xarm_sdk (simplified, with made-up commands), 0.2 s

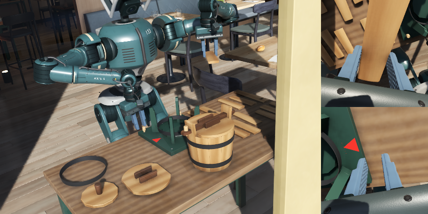R 376 -193 116, 0 11 -99, 0 -99 -11, 24. L 389 194 320, 0 0 -100, -57 -82 0, 40. Base. Camera 1505 -810 756, -77 49 -41, 58 81 -11
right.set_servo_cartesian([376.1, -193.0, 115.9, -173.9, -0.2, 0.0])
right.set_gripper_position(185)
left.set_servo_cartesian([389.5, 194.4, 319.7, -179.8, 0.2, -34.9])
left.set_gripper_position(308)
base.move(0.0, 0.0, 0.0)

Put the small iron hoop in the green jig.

right.set_servo_cartesian([371.6, -255.7, 116.9, -174.0, -0.2, 0.0])
left.set_servo_cartesian([389.5, 194.8, 320.3, -179.8, 0.2, -34.9])
left.set_gripper_position(10)
base.move(-0.1, 0.1, 0.0)
